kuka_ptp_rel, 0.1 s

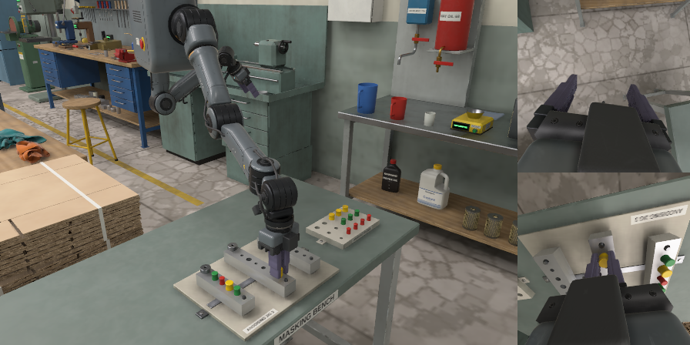R joints -2 39 93 44 -1 -82 -21, 17 -837 888, 0 0 -100, -95 -32 0, 17. L joints -9 -5 4 135 -45 -92 38, 430 202 1084, 57 0 -82, 0 -100 0, 94. Torso joints 577. Base. Camera -405 -1616 1526, 40 83 -39, 90 -44 -2

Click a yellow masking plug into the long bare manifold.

R: PTP_REL {A1 0.04, A2 -0.50, A3 -0.04, A4 -0.31, A5 0.00, A6 0.77, A7 0.01}
R: GRIP(0.0)
L: PTP_REL {A1 0.02, A2 -0.11, A3 0.15, A4 0.02, A5 0.03, A6 -0.02, A7 -0.22}
